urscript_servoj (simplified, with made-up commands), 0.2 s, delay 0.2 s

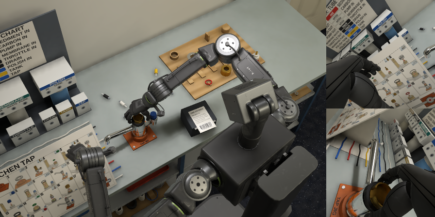R joints 103 10 -113 96 77 -39 41, 490 109 137, -1 -3 -100, 58 81 -3, 59, tips 13 3 104, 20 75 105, 6 75 105, -8 34 54, -18 34 48. L joints -67 80 94 125 86 -80 25, 394 410 301, 0 0 -100, -100 0 0, 81, tips 13 10 103, 18 -89 104, 3 -90 105, -11 -90 102, -24 -88 86. Torso joints 702. Base. Camera -263 628 1597, 42 -36 -83, -65 -76 1
right: servoj([1.7900, 0.1828, -1.9708, 1.6714, 1.3368, -0.6771, 0.7180])
right: rq_move(68)
right: set_thumb([0.013, 0.003, 0.104])
right: set_index([0.020, 0.075, 0.105])
right: set_middle([0.006, 0.075, 0.105])
right: set_ring([-0.008, 0.034, 0.054])
right: set_little([-0.018, 0.034, 0.048])
left: servoj([-1.1744, 1.4007, 1.6436, 2.1744, 1.5077, -1.4036, 0.4398])
left: rq_move(0)
left: set_thumb([0.013, 0.010, 0.103])
left: set_index([0.018, -0.089, 0.104])
left: set_middle([0.003, -0.090, 0.105])
left: set_ring([-0.011, -0.090, 0.102])
left: set_little([-0.024, -0.088, 0.086])
set_torso([0.702])
set_base([0.000, 0.000, 0.0000])

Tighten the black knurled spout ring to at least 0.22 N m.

right: servoj([1.5243, 0.1586, -1.6473, 1.2828, 2.0235, -1.0184, -0.8711])
right: rq_move(67)
right: set_thumb([0.013, 0.004, 0.104])
right: set_middle([0.006, 0.076, 0.105])
right: set_ring([-0.008, 0.034, 0.056])
right: set_little([-0.017, 0.033, 0.050])
left: servoj([-1.1732, 1.4003, 1.6432, 2.1735, 1.5082, -1.4045, 0.4385])
set_base([0.000, 0.000, -0.0001])
